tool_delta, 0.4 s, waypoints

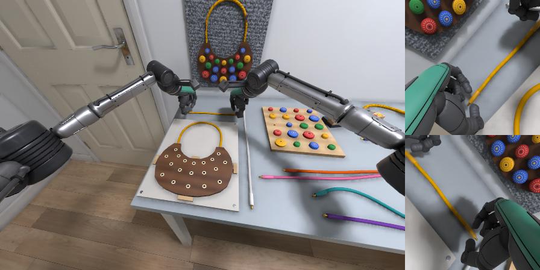R 118 354 489, 0 100 0, -19 0 98, 10, tips 18 29 106, 18 64 108, 6 43 74, -10 40 66, -21 39 60. L -72 351 517, -1 100 1, -44 0 -90, 11, tips 17 -28 106, 18 -66 107, 6 -43 74, -10 -40 66, -21 -39 60. Base. Head 10 27. Camera 379, -4 69 72, 100 5 0

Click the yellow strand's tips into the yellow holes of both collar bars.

R498522516500500505496t500503498i501494497m500500499r500500499l500500498 L497478516500500497496t500497500i500504500m500500501r500500499l500500500 E500500
